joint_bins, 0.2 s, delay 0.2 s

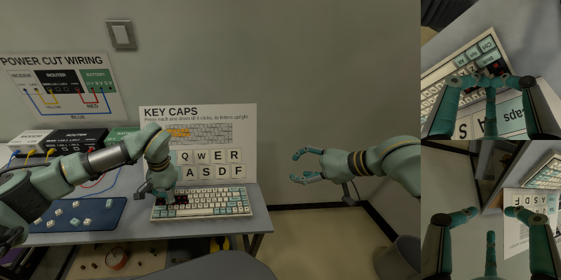R joints -14 59 40 134 108 -98 -7, 395 -406 130, 65 27 -71, 26 80 54, 56, tips 0 -36 147, 31 18 147, -31 18 146. L joints 79 15 -82 95 -140 119 115, 483 15 35, 0 0 -100, 23 97 0, 0, tips 0 7 134, 8 -4 134, -7 -4 134. Torso joints 265. Base. Camera 108 -27 535, 77 -22 -60, -28 -96 0

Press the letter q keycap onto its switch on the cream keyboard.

128 128 127 128 128 128 128 100 128 128 128 128 128 128 128 128 128 128 129 128 128 128 128 128 1 128 128 128 128 128 128 129 128 128 128 128 128 128
